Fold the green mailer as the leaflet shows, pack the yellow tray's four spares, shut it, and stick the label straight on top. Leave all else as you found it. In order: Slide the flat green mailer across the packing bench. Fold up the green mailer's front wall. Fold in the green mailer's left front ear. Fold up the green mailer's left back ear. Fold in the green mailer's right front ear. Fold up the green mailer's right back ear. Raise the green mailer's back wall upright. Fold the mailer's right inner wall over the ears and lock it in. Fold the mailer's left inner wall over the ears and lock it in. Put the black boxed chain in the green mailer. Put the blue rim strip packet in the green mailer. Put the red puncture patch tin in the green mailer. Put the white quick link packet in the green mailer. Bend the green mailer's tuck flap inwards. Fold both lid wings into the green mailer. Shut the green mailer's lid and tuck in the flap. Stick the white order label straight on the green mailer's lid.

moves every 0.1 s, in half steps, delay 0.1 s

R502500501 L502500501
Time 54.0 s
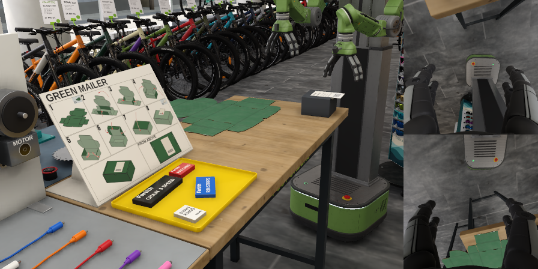C520 R590582765500600500569500427126t518426647i518574647m482574647r482426647e635547821 L646601706500600500432500573126t518574647i518426647m482426647r482574647e707555751

B500502499
B500506496
B499513492
B499520487
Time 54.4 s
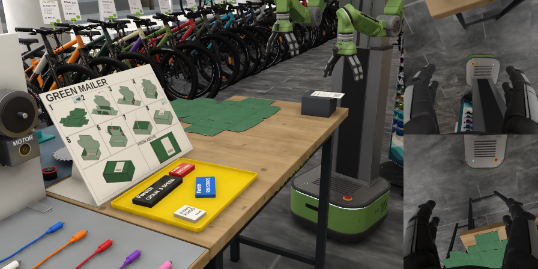C520 R591582765500600500568500427126t518426647i518574647m482574647r482426647e636547820 L646601706500600500432500573126t518574647i518426647m482426647r482574647e707555750

B499526483
B499532480
R504498497 B498538476
B498543472
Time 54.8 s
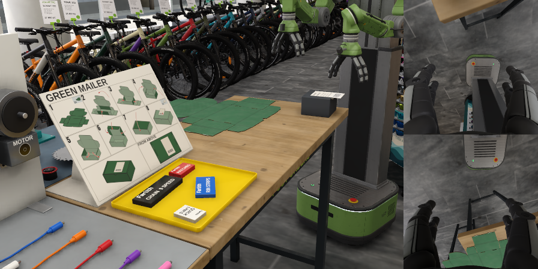C520 R598582761500600500564500423126t518426647i518574647m482574647r482426647e645547815 L650601699500600500436500577126t518574647i518426647m482426647r482574647e712555742

B498547469
B498552467
B499556464
B499560462
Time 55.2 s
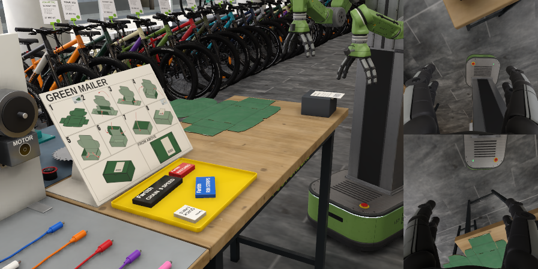C520 R610582755500600500557500418126t518426647i518574647m482574647r482426647e661547804 L656601688500600500444500583126t518574647i518426647m482426647r482574647e722555725

L501500496 B498563460
B498565458
B499567457
B499568457
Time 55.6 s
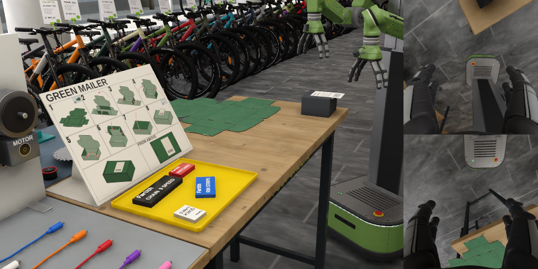C520 R624582744500600500546500411126t518426647i518574647m482574647r482426647e680547787 L662601672500600500454500589126t518574647i518426647m482426647r482574647e731555701

B498568456
B498568456
B498567457
B499566458
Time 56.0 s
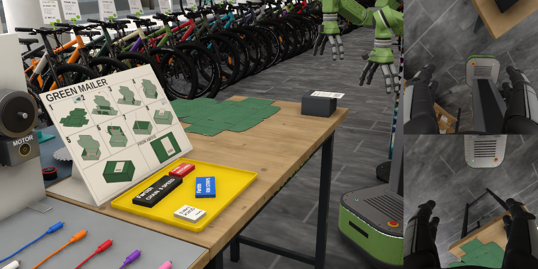C520 R638582730500600500534500406126t518426647i518574647m482574647r482426647e699547766 L665601654500600500466500594126t518574647i518426647m482426647r482574647e738555674

B499564459
B498561461
B498557463
B499554465
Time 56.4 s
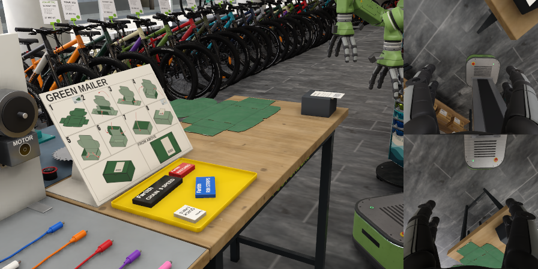C520 R648582716500600500523500403126t518426647i518574647m482574647r482426647e714547744 L667601637500600500478500597126t518574647i518426647m482426647r482574647e741555648

B499550468
B498545471
B498539475
B499534478
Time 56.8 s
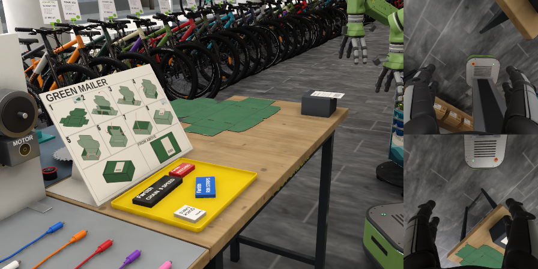C520 R655582704500600500513500401126t518426647i518574647m482574647r482426647e723547726 L666601624500600500487500599126t518574647i518426647m482426647r482574647e742555628

B499528482
B499522486
B499516490
B499509494
